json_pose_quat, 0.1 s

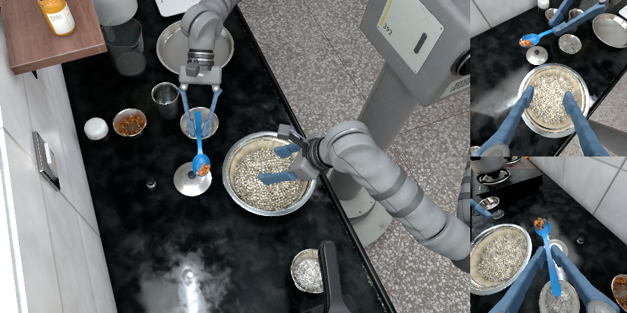R 654 -19 1038, 34 64 -69, 90 -42 6, 11. L 530 146 1047, 32 -44 -84, -82 -58 0, 66. Camera 814 514 1941, -21 -42 -88, -91 42 1
{"right": {"position": [0.654, -0.019, 1.038], "rotation": [0.188, -0.769, -0.504, -0.346], "gripper": 0.011}, "left": {"position": [0.530, 0.146, 1.047], "rotation": [0.130, 0.851, -0.442, 0.253], "gripper": 0.066}}

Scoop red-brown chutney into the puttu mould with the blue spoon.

{"right": {"position": [0.626, 0.050, 1.037], "rotation": [0.196, -0.754, -0.524, -0.345], "gripper": 0.007}, "left": {"position": [0.478, 0.214, 1.062], "rotation": [0.122, 0.857, -0.444, 0.232]}}
